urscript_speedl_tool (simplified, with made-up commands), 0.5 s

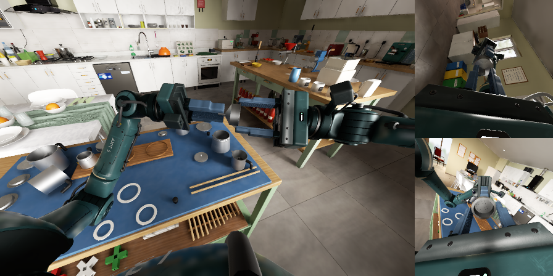R 76 149 265, -98 -1 19, 15 -65 75, 52. L 25 148 275, 98 0 -19, -7 -91 -40, 23. Base. Head 11 39. Camera 1315, 0 62 78, 100 0 0

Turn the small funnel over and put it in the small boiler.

right: speedl(in_tool([0.000, 0.000, 0.000, 0.00, 0.00, 0.00]), a=5)
right: rq_move(157)
left: speedl(in_tool([-0.001, 0.000, -0.029, 0.00, 0.00, 0.00]), a=5)
left: rq_move(201)
set_base([0.000, 0.000, 0.000])
set_head([0.00, 0.00])
